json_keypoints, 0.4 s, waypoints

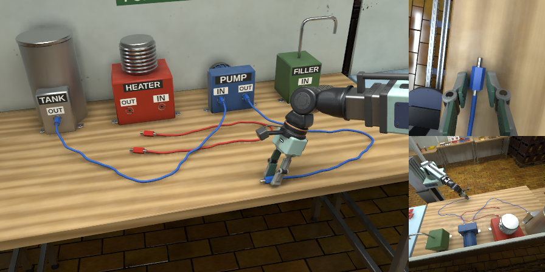R 467 -343 19, 37 8 -93, 19 -98 0, 27. Base. Camera 804 460 684, -16 -83 -53, -98 20 -2
{"arm": {"points": [422.6, -352.3, 130.8, 462.1, -320.3, 19.6, 471.1, -366.2, 19.4]}, "base": [0.0, 0.0, 0.000]}

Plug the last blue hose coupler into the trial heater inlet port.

{"arm": {"points": [423.3, -352.5, 138.9, 465.3, -333.5, 27.6, 469.2, -353.4, 27.6]}, "base": [0.1, 0.0, 0.000]}
